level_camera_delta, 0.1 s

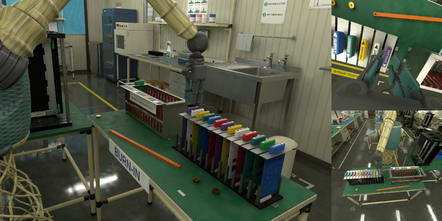R 130 297 1064, 0 100 0, -55 0 84, 21. Base. Camera 538, 1 32 95, 100 -4 0

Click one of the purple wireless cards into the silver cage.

R500501500500500500500 B500500500
